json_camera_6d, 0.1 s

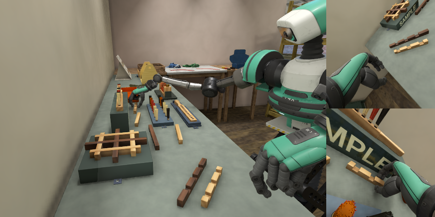R -175 -21 1274, -21 94 28, -97 -18 -13, 25, tips 15 27 124, 23 67 125, 6 67 125, -10 40 66, -22 39 60. L 217 152 376, 2 95 32, 99 3 -14, 27, tips 15 -26 124, 23 -68 126, 6 -67 125, -10 -40 66, -21 -39 60. Base. Camera 396, -1 -95 -31
{"right": {"position": [-0.175, -0.021, 1.274], "rotation": [0.072, 0.303, -0.950, -0.974, -0.183, -0.132], "gripper": 0.025, "thumb": [0.015, 0.027, 0.124], "index": [0.023, 0.067, 0.125], "middle": [0.006, 0.067, 0.125], "ring": [-0.010, 0.040, 0.066], "little": [-0.022, 0.039, 0.060]}, "left": {"position": [0.217, 0.152, 0.376], "rotation": [0.142, -0.317, 0.938, 0.990, 0.027, -0.141], "gripper": 0.027, "thumb": [0.015, -0.026, 0.124], "index": [0.023, -0.068, 0.126], "middle": [0.006, -0.067, 0.125], "ring": [-0.010, -0.040, 0.066], "little": [-0.021, -0.039, 0.060]}, "base": [0.000, 0.000, 0.000]}

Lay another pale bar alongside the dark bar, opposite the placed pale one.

{"right": {"position": [-0.175, -0.021, 1.274], "rotation": [0.072, 0.304, -0.950, -0.974, -0.183, -0.132], "gripper": 0.015, "thumb": [0.015, 0.033, 0.124], "index": [0.023, 0.063, 0.125], "middle": [0.006, 0.062, 0.125], "ring": [-0.010, 0.040, 0.066], "little": [-0.021, 0.039, 0.060]}, "left": {"position": [0.217, 0.152, 0.376], "rotation": [0.142, -0.317, 0.938, 0.990, 0.027, -0.141], "gripper": 0.027, "thumb": [0.015, -0.026, 0.124], "index": [0.023, -0.068, 0.126], "middle": [0.006, -0.068, 0.125], "ring": [-0.010, -0.041, 0.065], "little": [-0.022, -0.039, 0.059]}, "base": [0.000, 0.000, 0.000]}
